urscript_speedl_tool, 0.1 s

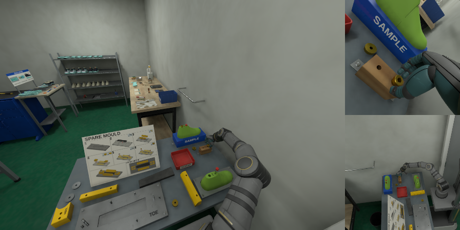R 277 652 645, 0 100 -1, -33 1 94, 29, tips 12 18 105, 18 60 105, 3 60 105. Base. Camera 722, 0 51 86, 100 0 0

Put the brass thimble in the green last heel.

speedl(in_tool([0.000, 0.000, 0.000, 0.00, 0.00, 0.00]), a=5)
rq_move(190)
set_thumb([0.001, 0.022, 0.000])
set_index([0.003, -0.025, 0.000])
set_middle([0.000, -0.025, 0.000])
set_base([0.000, 0.000, 0.00])
